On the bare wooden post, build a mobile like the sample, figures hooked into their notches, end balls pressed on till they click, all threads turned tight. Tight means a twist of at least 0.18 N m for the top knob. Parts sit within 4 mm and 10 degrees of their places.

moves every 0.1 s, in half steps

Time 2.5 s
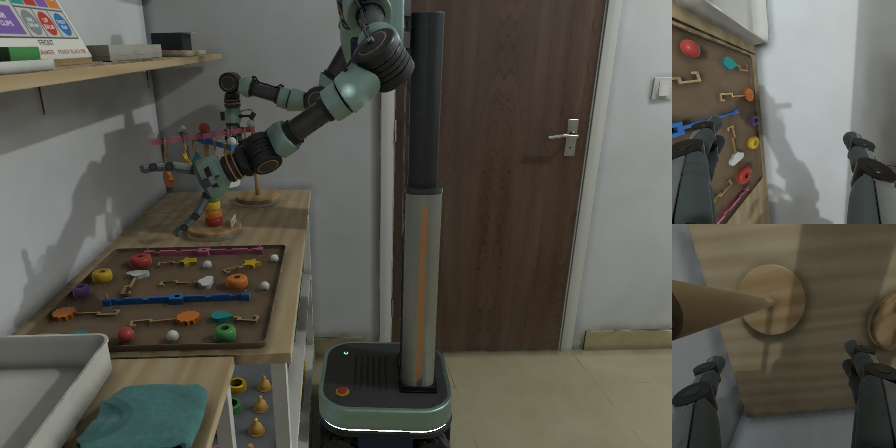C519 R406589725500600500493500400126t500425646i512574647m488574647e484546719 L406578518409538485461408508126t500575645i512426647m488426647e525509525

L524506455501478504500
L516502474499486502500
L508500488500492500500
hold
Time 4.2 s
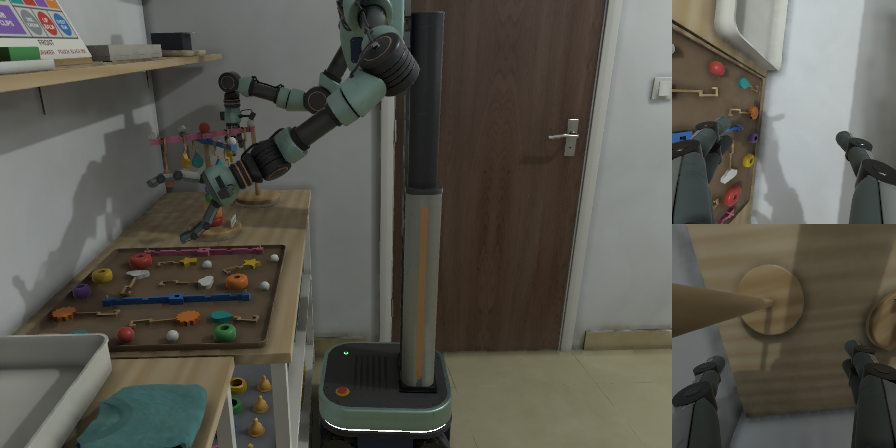C519 R406588723500600500493500400126t500425646i512574647m488574647e484546719 L413581511413539470463408489112t500565646i512436647m488436647e527510526

R503494480 L543542515552450503500t500492500i500511500m500511500
R502494484 L551554518561440500500t500493500i500511500m500511500
R501496490 L555560519565436497500t500494500i500511500m500511500
R501498496 L558564522565434491500t500494500i500511500m500511500
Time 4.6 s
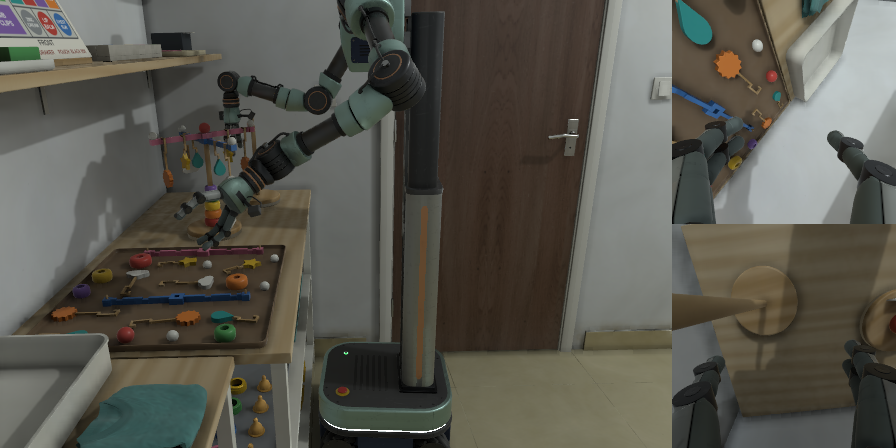C519 R406588720500600500493500400126t500425646i512574647m488574647e484546715 L423594515430556455480425437090t500556646i512449647m488449647e531519531

R502498501 L558568527563434484500t500494500i500511500m500511500
L561570536563434478500t500493500i500511500m500511500
L562570541564436476500t500492500i500511500m500511500
L566568548563436471500t500491500i500512500m500512500
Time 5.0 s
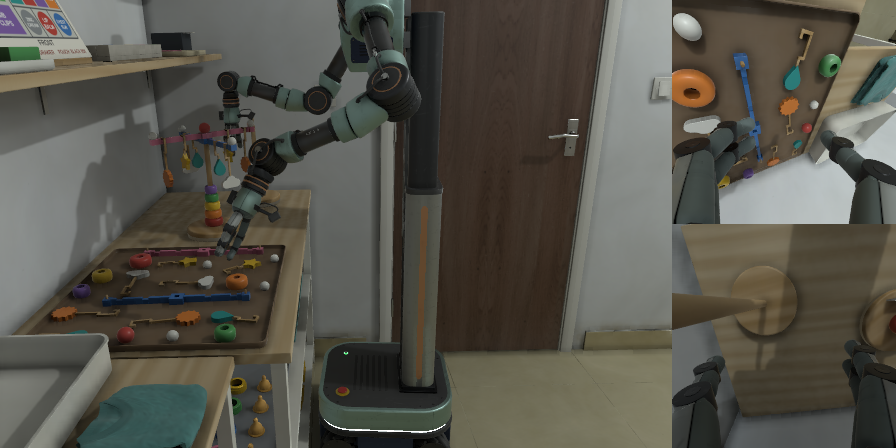C519 R406588720500600500493500400126t500425646i512574647m488574647e484546715 L437610522462584462510463408069t500548646i512462647m488462647e531525535

L570566554562438467500t500491500i500512500m500512500
L568558560559442465500t500491500i500512500m500512500
L562548558554446466500t500490500i500506500m500506500
L545532546541460474500t500488500i500504500m500504500
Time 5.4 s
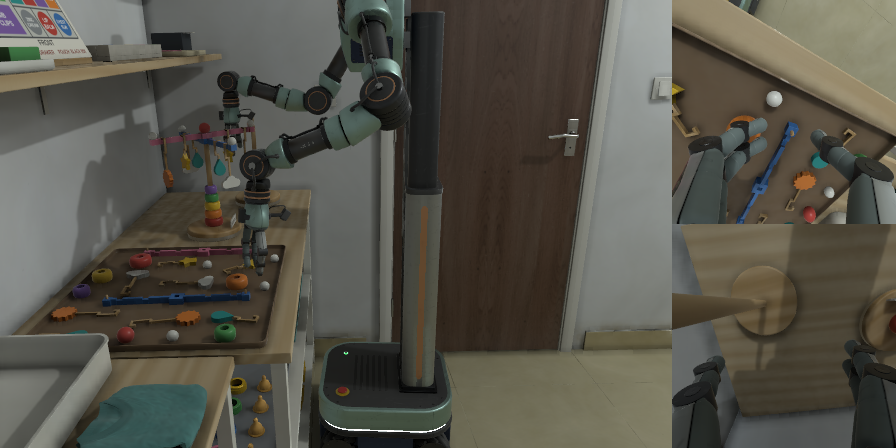C519 R406588720500600500493500400126t500425646i512574647m488574647e484546715 L451622535495600492544495410046t500537646i512474647m488474647e527530539

L531518532527474484500t500488500
L516506516512488491500t500496499i500505499m500505499
L507500505503496497500t500486495i500512496m500512496
Lt500497500i500500499m500500499
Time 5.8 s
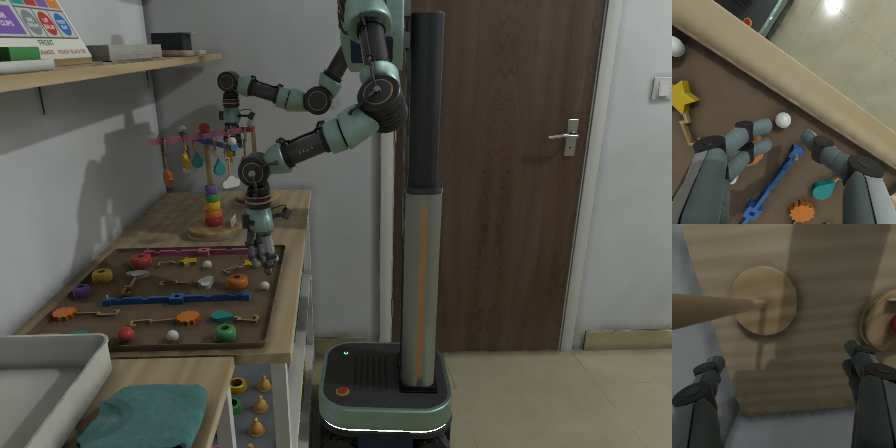C519 R406588720500600500493500400126t500425646i512574647m488574647e484546715 L453624538500600500551500414025t500524644i512481645m488481645e525531540

Lt500499501i500496501m500496501
Li500494502m500494502
hold
R503498503 L503498499
hold
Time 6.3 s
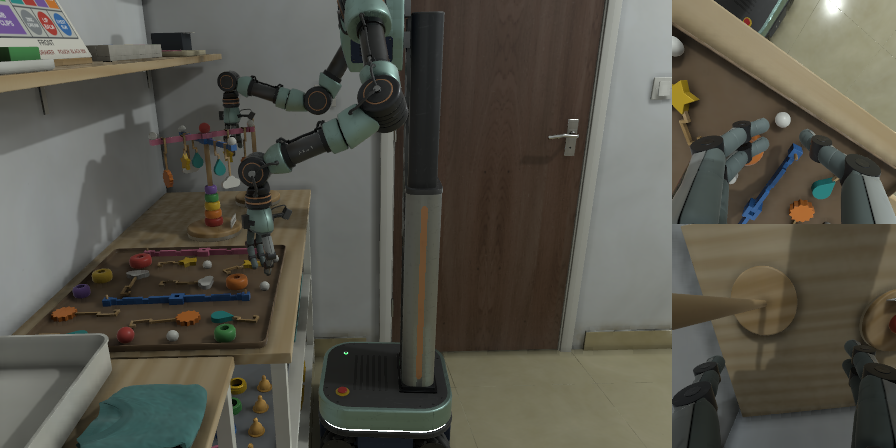C519 R406588720500600500493500400126t500425646i512574647m488574647e484546715 L453624538500600500551500414033t500526646i512476647m488476647e525531540

R505498504 L502498501
L502498501
hold
hold
L501502503
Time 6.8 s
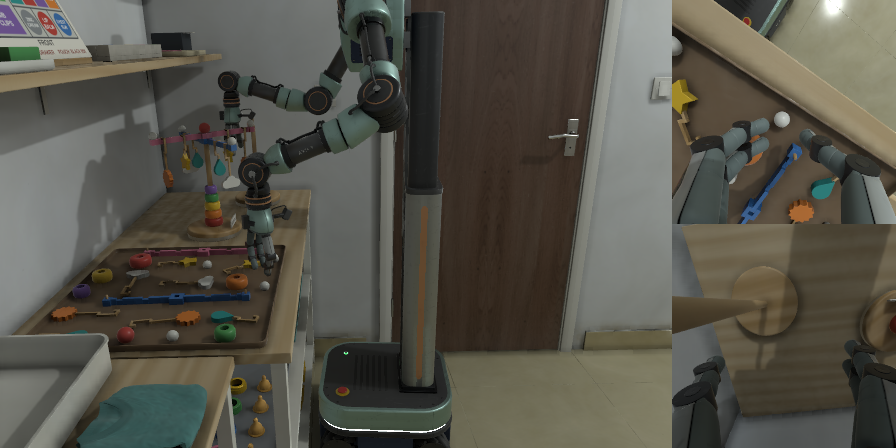C519 R407588720500600500493500400126t500425646i512574647m488574647e484546715 L453624537500600500551500414033t500526646i512476647m488476647e525531540

L501510503
L501520503
L501528503
L503532503
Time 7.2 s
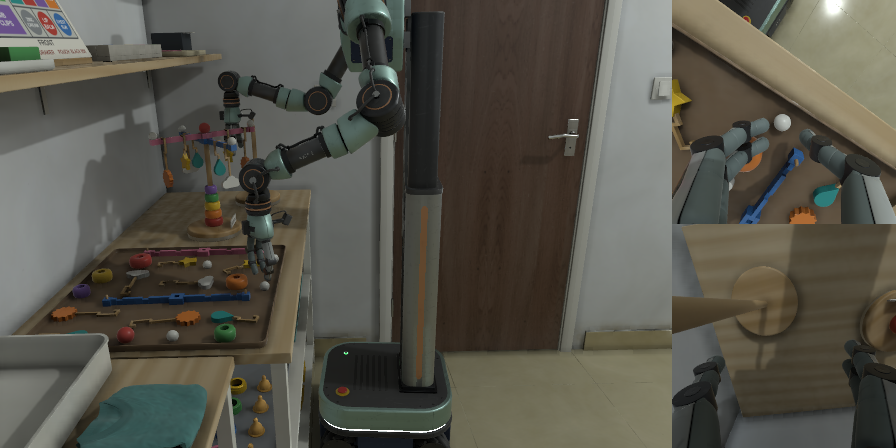C519 R407588720500600500493500400126t500425646i512574647m488574647e484546715 L453628537500600500551500414033t500526646i512476647m488476647e524535543

R502498501 L503532503
L501526503
L501520503
L501514503
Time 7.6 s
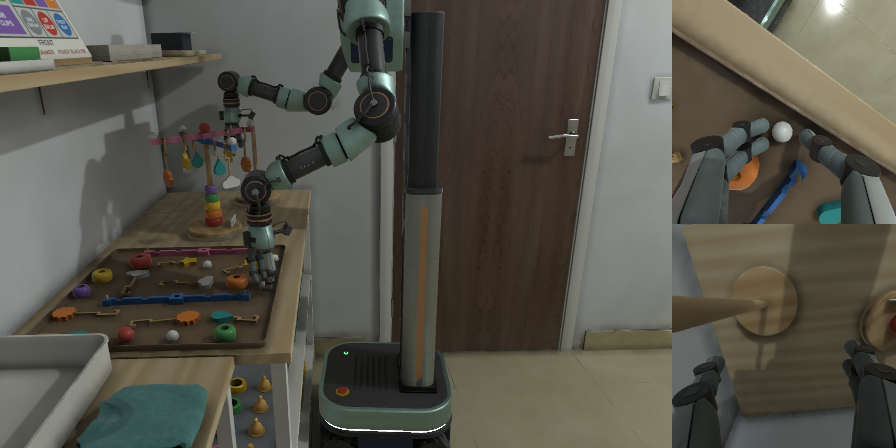C519 R406587720500600500493500400126t500425646i512574647m488574647e484546715 L453635538500600500551500414033t500526646i512476647m488476647e523539547

L504508501
L504502501
hold
hold
Lt500495500i500504500m500504500
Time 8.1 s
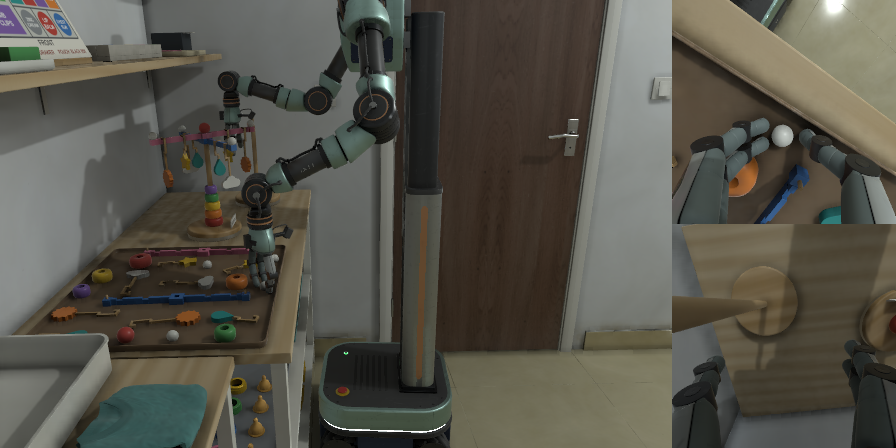C519 R407587720500600500493500400126t500425646i512574647m488574647e484546715 L453636538500600500551500414033t500526646i512476647m488476647e523539548

Li500505500m500505500
Lt500494500i500505500m500505500
Lt500494500i500505500m500505500
Lt500495500i500505500m500505500
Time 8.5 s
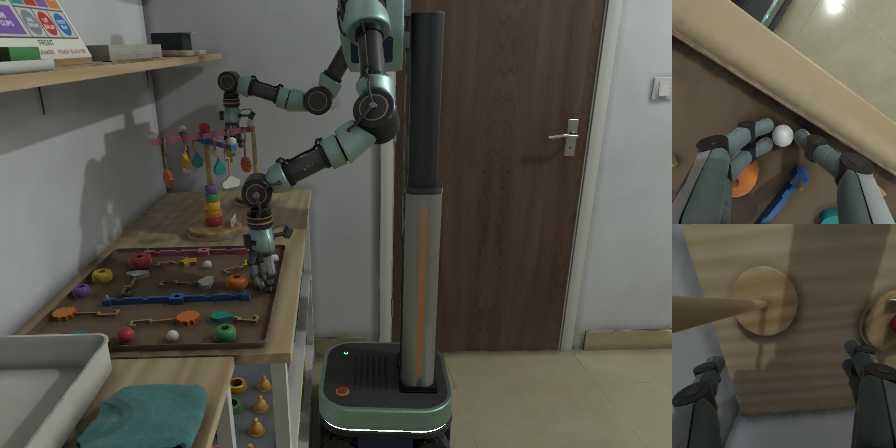C519 R406587720500600500493500400126t500425646i512574647m488574647e484546715 L453636538500600500551500414021t500519646i512481647m488481647e523539548

Lt500498500i500501500m500501500
Lt500494498i500504499m500504499
Lt500490495i500507497m500508497
Lt500487494i500510496m500510496
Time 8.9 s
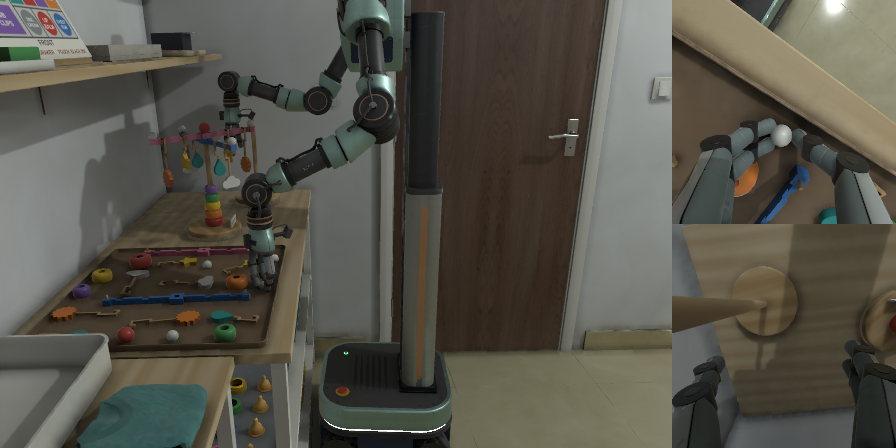C519 R407587720500600500493500400126t500425646i512574647m488574647e484546715 L453636538500600500551500414015t500515645i512483646m488484646e523539548

L502492501
L502484501t500490496i500510496m500509497
L502468501499498502500m500508498
L501454498
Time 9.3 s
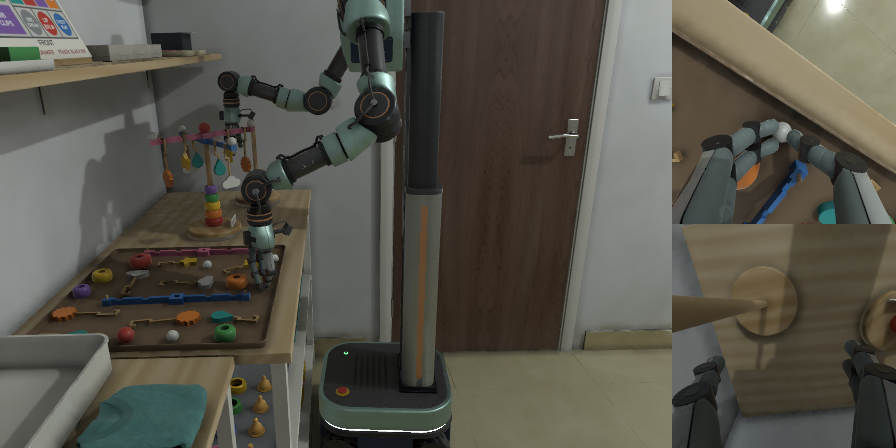C519 R406588720500600500493500400126t500425646i512574647m488574647e484546715 L453633538500600499552500414003t500509642i512489644m488489645e524537546

L496442492503494497500i500505499
L487440483504488495500t500509505i500494504m500494503
L472462465503478497500t500510505
L476486471502480501500
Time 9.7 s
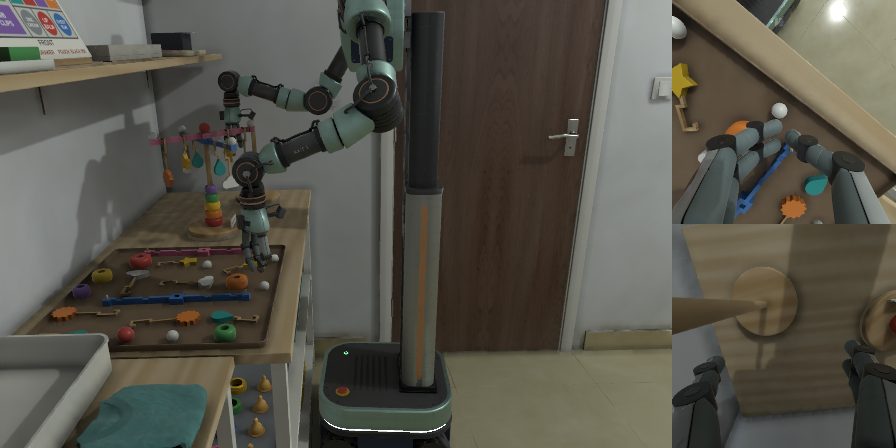C519 R407587720500600500493500400126t500425646i512574647m488574647e484546715 L450623533502600501559500419007t500512644i512488646m488488646e521531539

L491496488
Lm500499500
hold
L505496504t500506500i500494500m500495500
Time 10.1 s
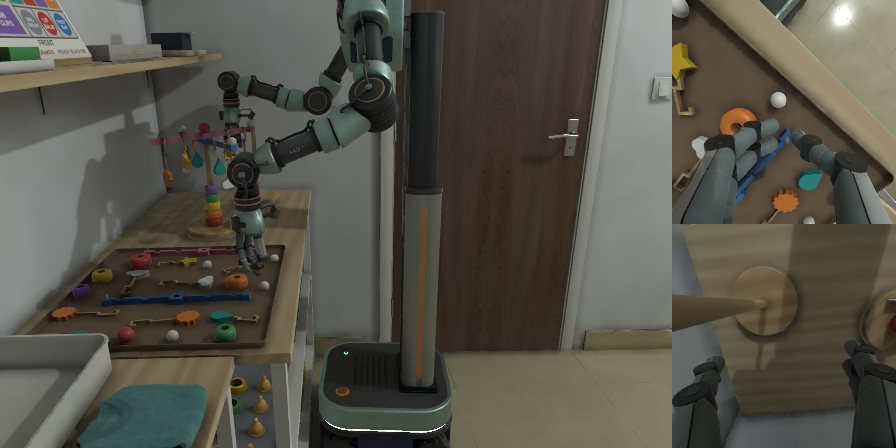C519 R406587720500600500493500400126t500425646i512574647m488574647e484546715 L449623532501600502562501422012t500515645i512486647m488486647e520531538

L508496507498504499500t500511500i500489500m500490500
L512498513498510499500
L520502522498514499500
L524504528497516501500
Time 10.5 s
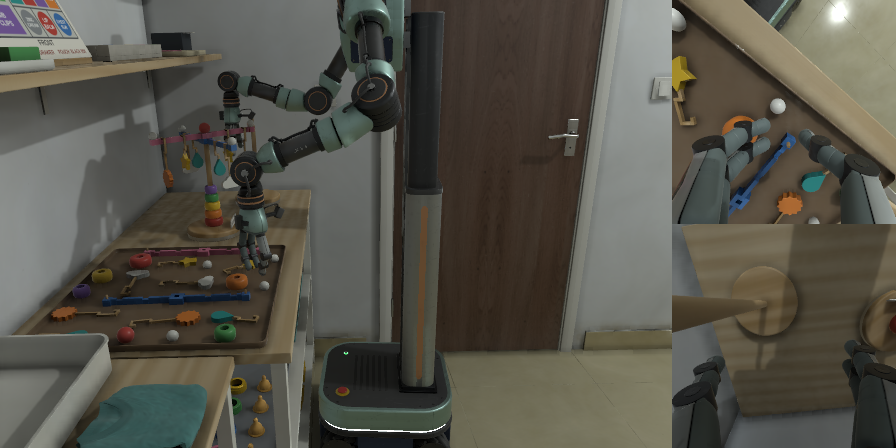C519 R406588720500600500493500400126t500425646i512574647m488574647e484546715 L451623534502600501557500418032t500525646i512476647m488477647e523531539

L518506527499514504500
L512504521499510504500
hold
L503500503
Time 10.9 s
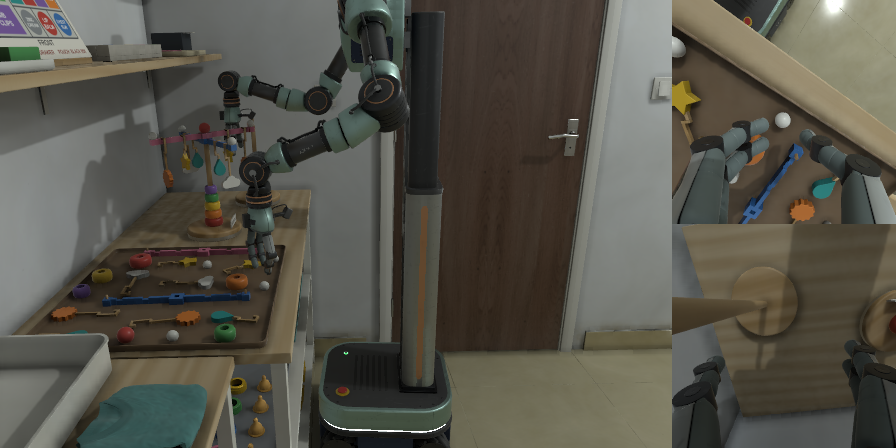C519 R407587720500600500493500400126t500425646i512574647m488574647e484546715 L454624538500600500551500414033t500526646i512475647m488476647e526531539

hold
hold
L501502503
L501508503
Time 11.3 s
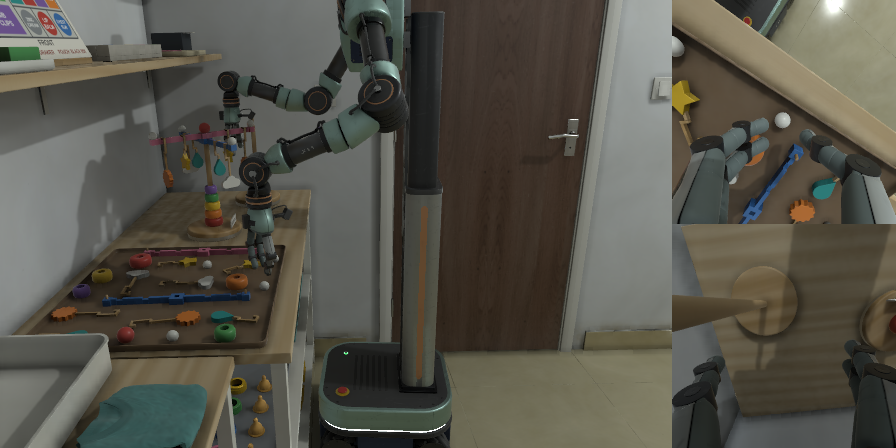C519 R406587720500600500493500400126t500425646i512574647m488574647e484546715 L453625538500600500551500414033t500526646i512475647m488476647e526532540

L502518501
L502528501502500501500
L501532503
L501530503
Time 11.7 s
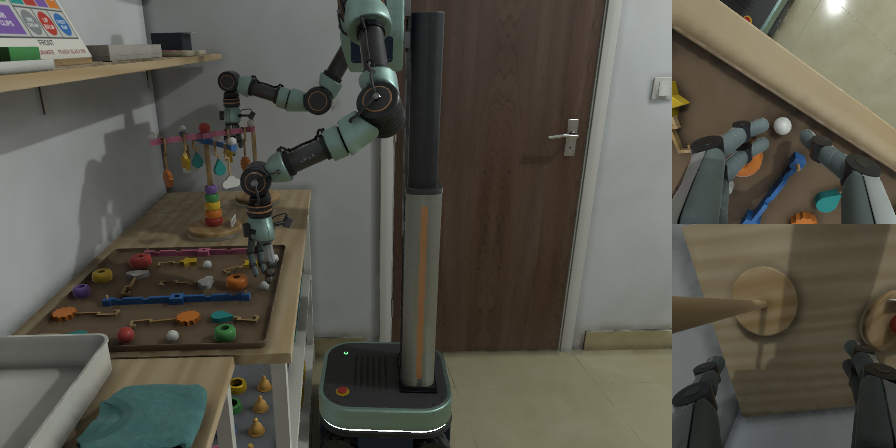C519 R407587720500600500493500400126t500425646i512574647m488574647e484546715 L453630538500600501551501414033t500526646i512475647m488476647e524536544

L501526503
L502522501
L502516501
L501508503
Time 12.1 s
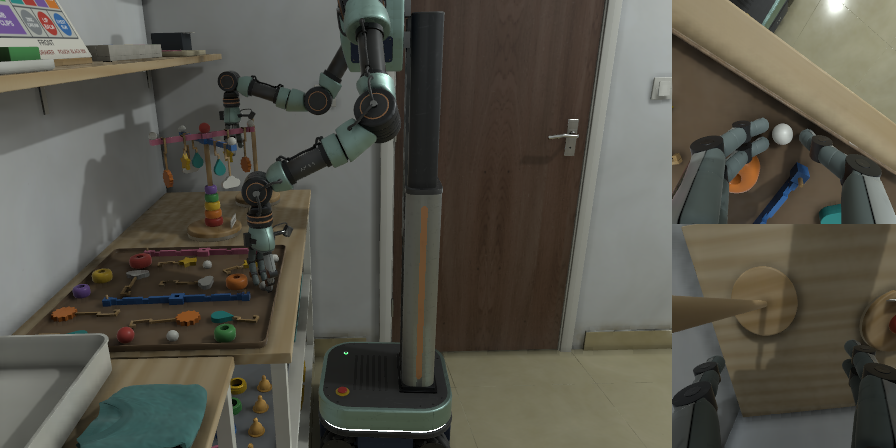C519 R406587720500600500493500400126t500425646i512574647m488574647e484546715 L453636538500600501551501414033t500526646i512475647m488476647e523539547

L503502503
hold
hold
L502498501
Lt500496500i500505500m500505500
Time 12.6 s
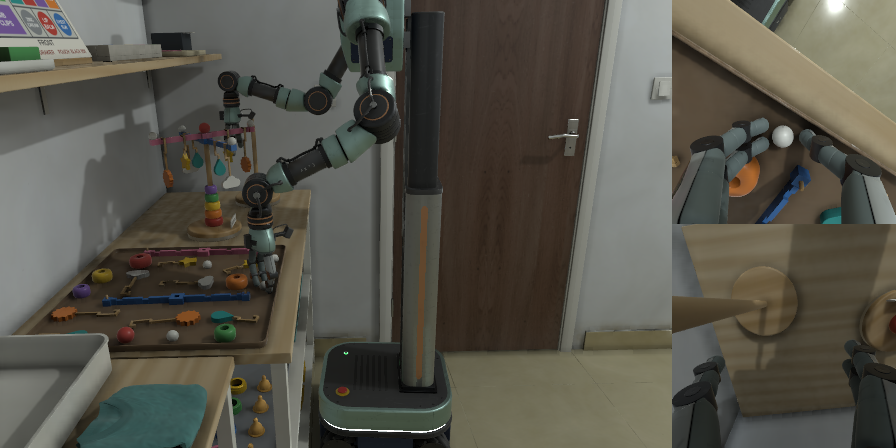C519 R407587720500600500493500400126t500425646i512574647m488574647e484546715 L453636538500600500551501414033t500526646i512475647m488476647e523539548

Lt500490500
Lt500495500i500505500m500505500
L502500501t500495500i500506500m500506500
Lt500496500i500505500m500506500
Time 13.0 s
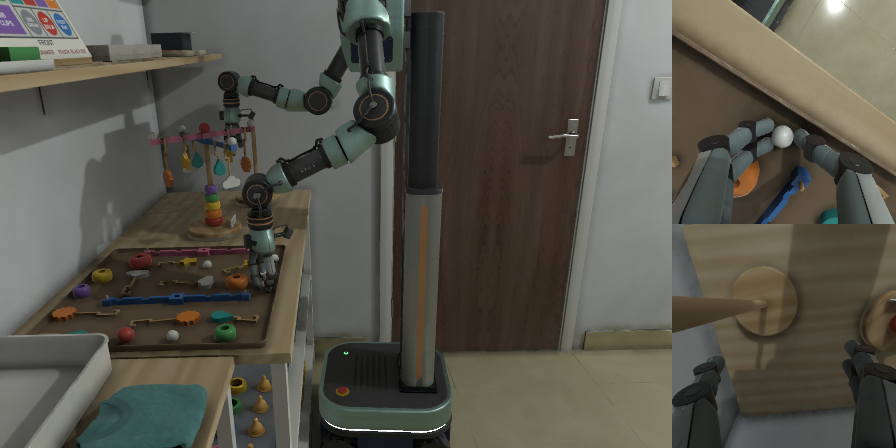C519 R407587720500600500493500400126t500425646i512574647m488574647e484546715 L453637538500600500551501414019t500518646i512482647m488483647e523539548

L501498503t500497499i500502499m500502499
Lt500493497i500505498m500505498
Lt500488496i500508497m500508497
Lt500488496i500509497m500509497
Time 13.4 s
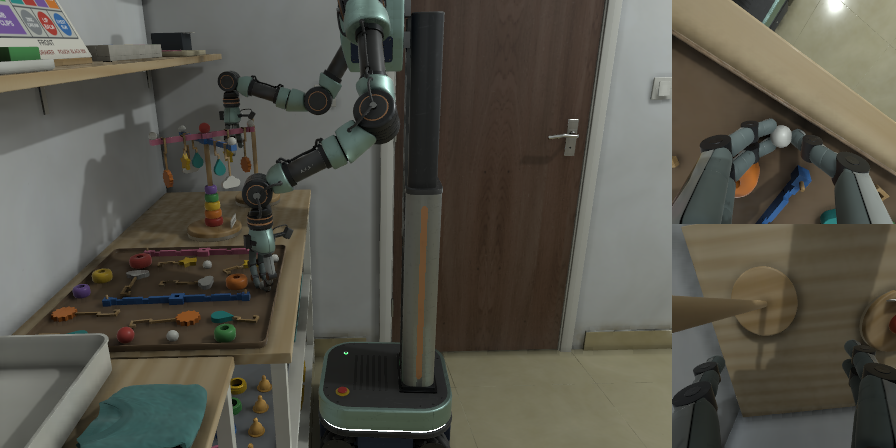C519 R406587720500600500493500400126t500425646i512574647m488574647e484546715 L453637538500600500551501414013t500514645i512484646m488485646e523539548

Lt500489496i500509497m500509497
hold
Li500509497m500509497
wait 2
L502492501
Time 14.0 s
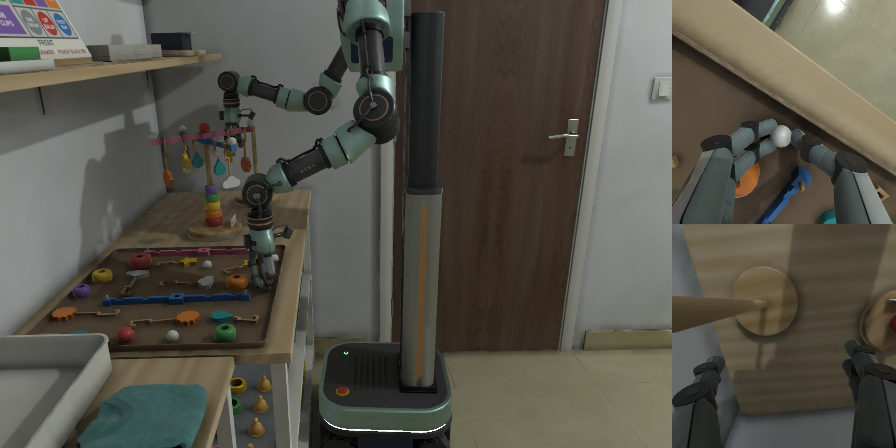C519 R406587720500600500493500400126t500425646i512574647m488574647e484546715 L453637538500600500551501414013t500514645i512485646m488485646e523539548

L502484501
L502470501501498498500
L503454499
L496440492499496497500
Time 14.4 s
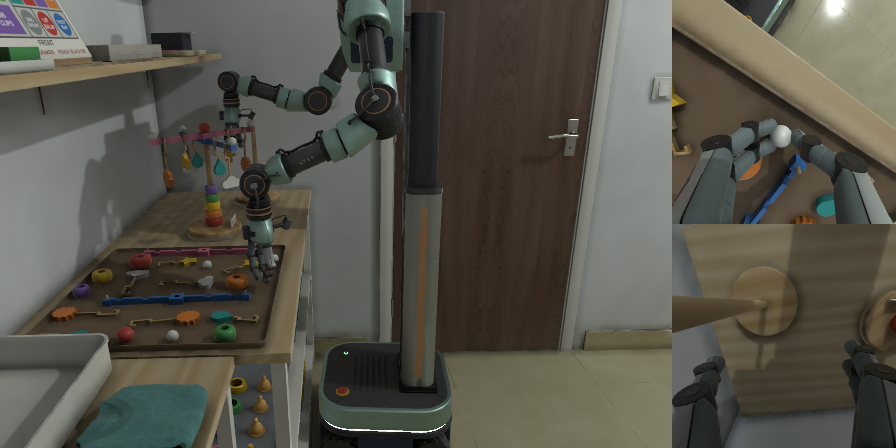C519 R406587720500600500493500400126t500425646i512574647m488574647e484546715 L453629538501600501552500415013t500514645i512485646m488485646e524536544

L491440482501490498500
L474462459503476499500
L461490442502466501500
L463516449499470502500
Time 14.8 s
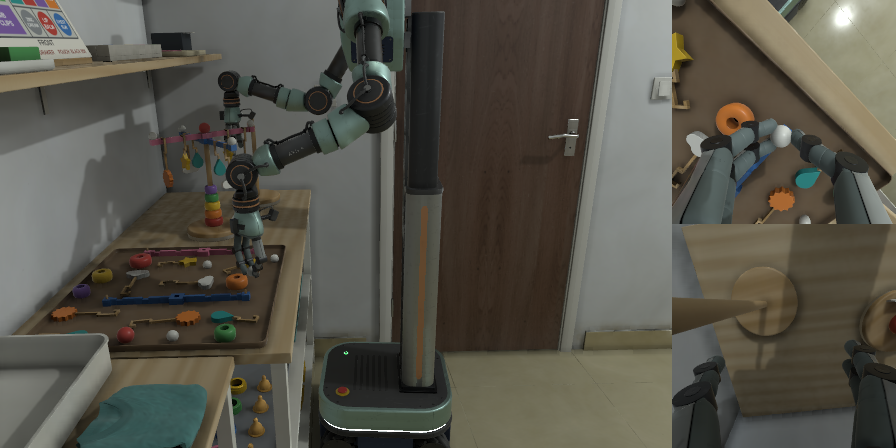C519 R407587720500600500493500400126t500425646i512574647m488574647e484546715 L447624528501600502567501426013t500514645i512485646m488485646e519531539

L476530466497478501500
L492526487497488501500
L501512498
L504504501
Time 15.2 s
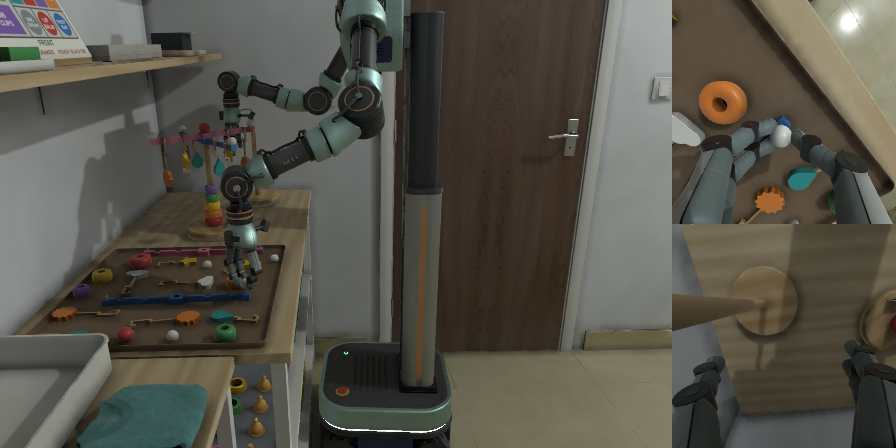C519 R406587720500600500493500400126t500425646i512574647m488574647e484546715 L445629525500600501572500431013t500514645i512485646m488485646e514535543

hold
hold
hold
hold
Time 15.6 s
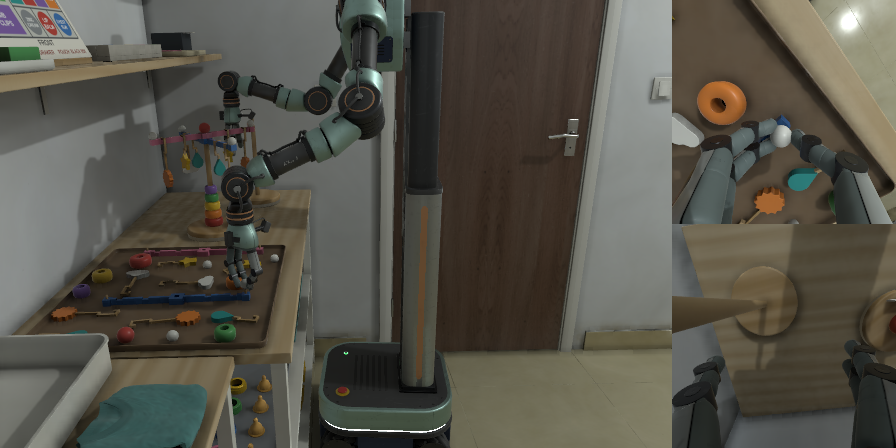C519 R406587720500600500493500400126t500425646i512574647m488574647e484546715 L445629525500600501572500431013t500514645i512485646m488485646e514535543

hold
hold
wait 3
L501500503
L501504503
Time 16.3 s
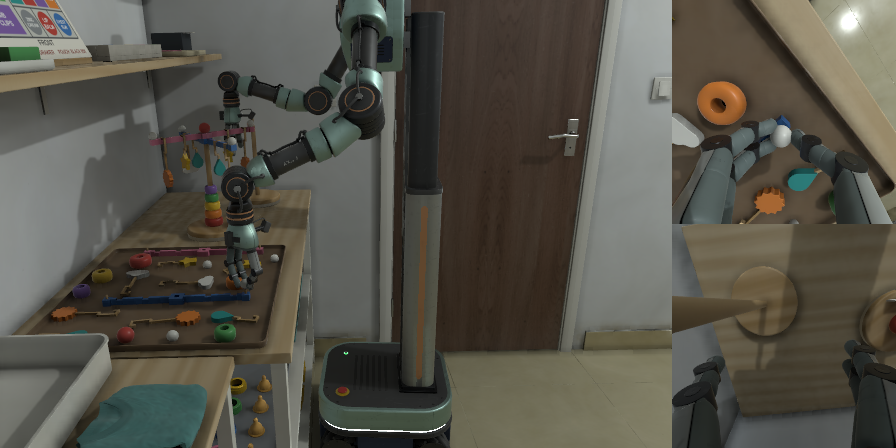C519 R407587720500600500493500400126t500425646i512574647m488574647e484546715 L445629525500600501572500431013t500514645i512485646m488485646e514535543

L501506503
L502504501498500499500
L502502501
L502502501
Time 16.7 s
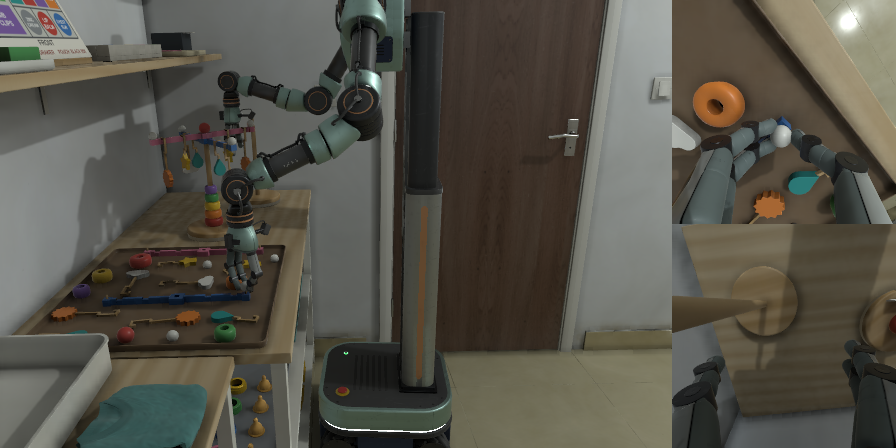C519 R406587720500600500493500400126t500425646i512574647m488574647e484546715 L445631525501600500572499431013t500514645i512485646m488485646e513536544

L502506501
L501506503
L501504503
L501502503
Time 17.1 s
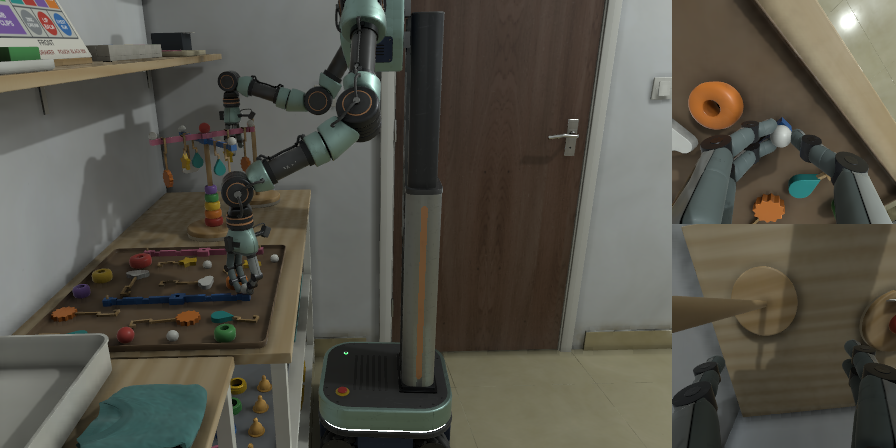C519 R406587720500600500493500400126t500425646i512574647m488574647e484546715 L445632525501600500572499431013t500514645i512485646m488485646e512537545

hold
L504500501
hold
hold
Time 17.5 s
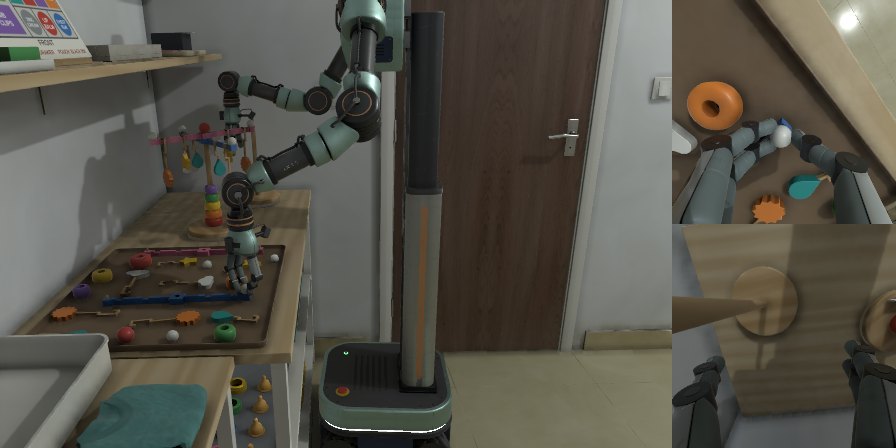C519 R407587720500600500493500400126t500425646i512574647m488574647e484546715 L445633525500600500572500431013t500514645i512485646m488485646e512537545

Lt500495498i500504499m500505499
Lt500499500i500500501m500501500
Lt500501500i500498500m500498500
Lt500503500i500497500m500497500
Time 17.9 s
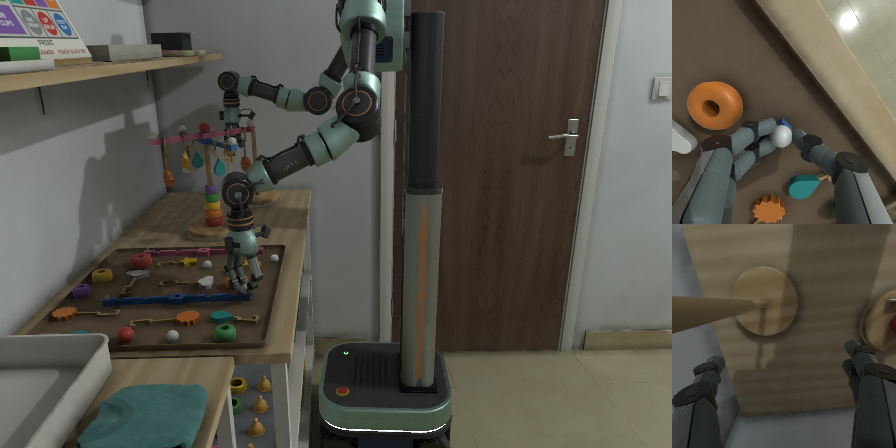C519 R407587720500600500493500400126t500425646i512574647m488574647e484546715 L445633525500600500572500431015t500516645i512483647m488484646e512537545

Lt500504500i500496500m500496500
L501498503t500507500i500494500m500494500
Lm500493500
Li500497500m500493500
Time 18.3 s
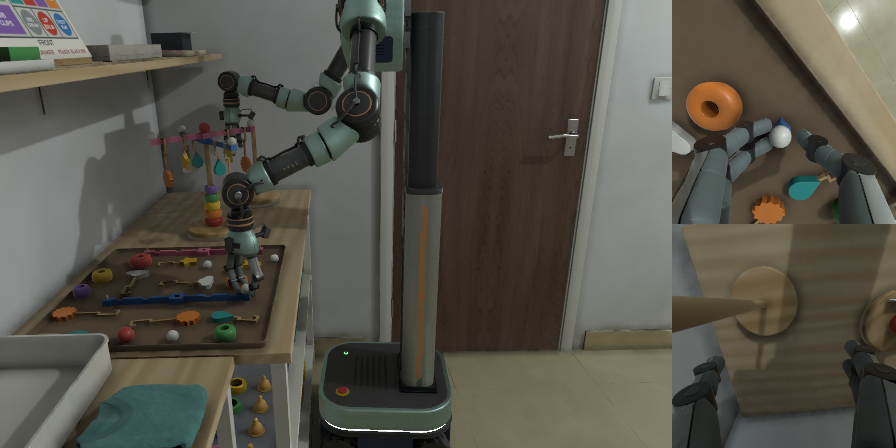C519 R406587720500600500493500400126t500425646i512574647m488574647e484546715 L445633525501600500572499431027t500522645i512478646m488479646e512538546

Lt500502500i500499500m500494500
Lm500497501
L502496501m500501500
Lm500503500
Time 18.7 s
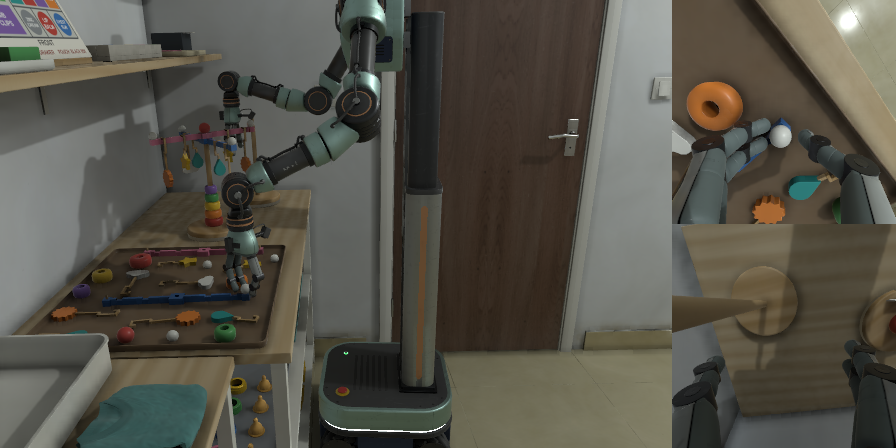C519 R406587720500600500493500400126t500425646i512574647m488574647e484546715 L445633525501600500572499431031t500524645i512477646m488475646e512538546

L502492501
L502484501
L501478503
L501476503
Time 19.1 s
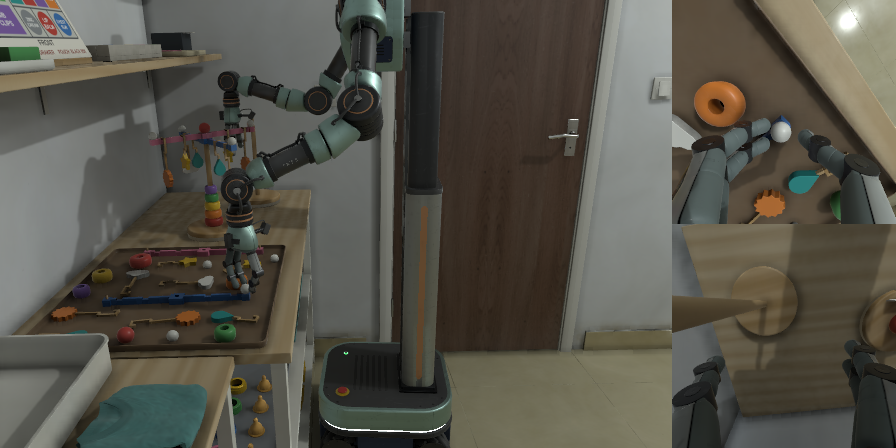C519 R406587720500600500493500400126t500425646i512574647m488574647e484546715 L444630525501600500572500431030t500524645i512477646m488477646e513536544

L501478503
hold
hold
L501498503
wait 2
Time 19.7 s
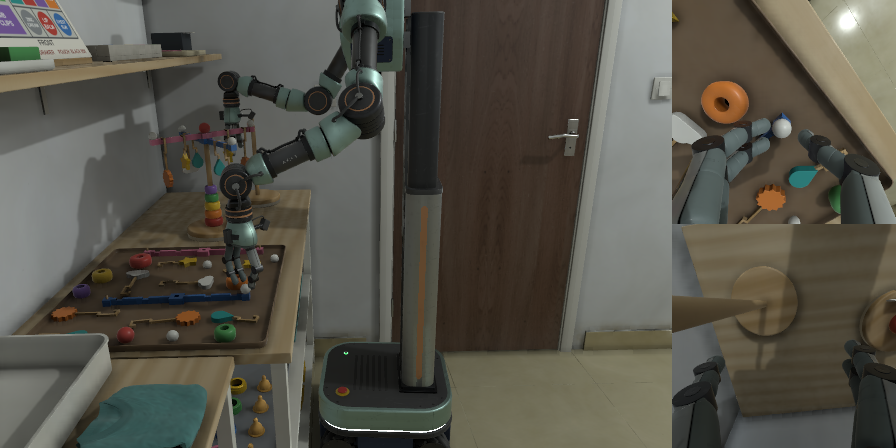C519 R406587720500600500493500400126t500425646i512574647m488574647e484546715 L444628525501600500572499431030t500524645i512477646m488477646e514535543

Lt500496500i500504500m500503500
Li500505500m500504500
Lt500496500m500504500
Lt500496500i500505500m500504500
Lt500496500i500505500m500504500
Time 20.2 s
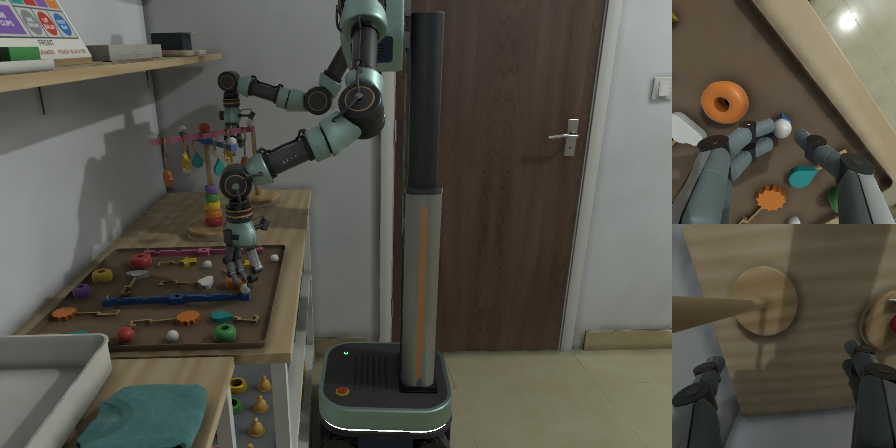C519 R406587720500600500493500400126t500425646i512574647m488574647e484546715 L444628525501600500572499431021t500519645i512482646m488481646e514535543

Lt500496500i500505500m500504500
Lt500496500i500505500m500504500
Lt500496500i500505500m500504500
Lt500496500m500504500
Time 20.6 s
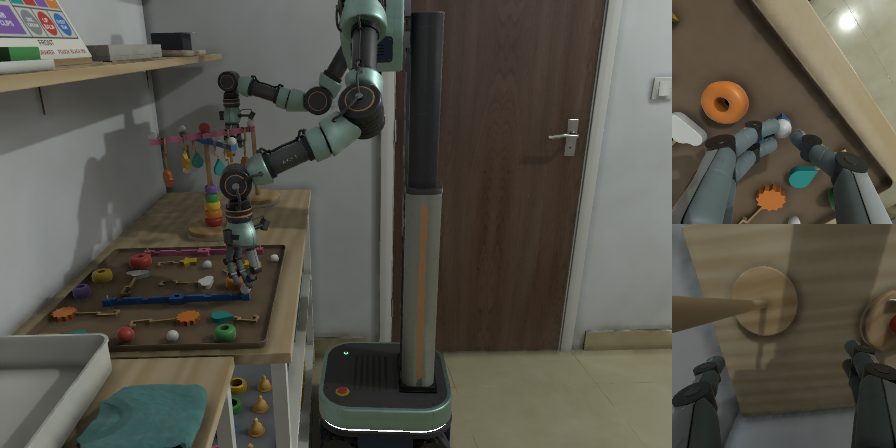C519 R406587720500600500493500400126t500425646i512574647m488574647e484546715 L444628525501600500572499431010t500514645i512488647m488486646e514535543

Lt500496500m500504500
Lt500497499i500503499m500502499
Lt500488495i500510496m500509497
Lt500498499i500502499m500502499
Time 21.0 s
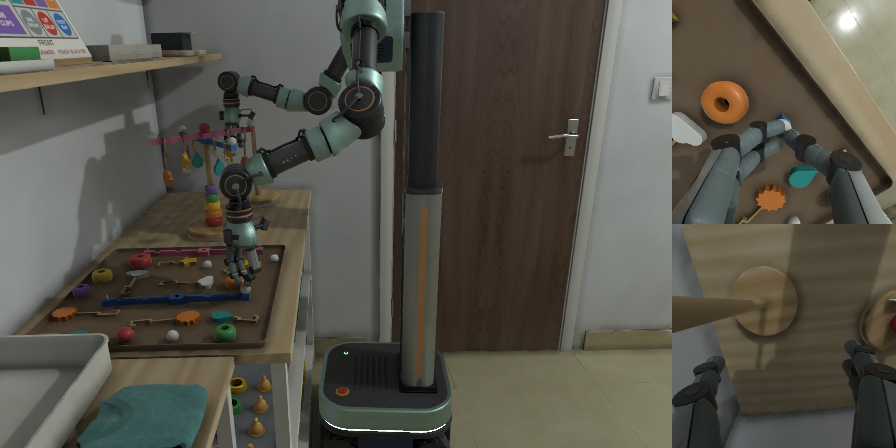C519 R406587720500600500493500400126t500425646i512574647m488574647e484546715 L444628525501600500572499431000t500506643i512495645m488492645e514535543

L501502503t500492497i500506498m500506498
L501508504t500505503i500496502m500498502
L501514504i500495502
L503520503t500506503i500493503m500496503
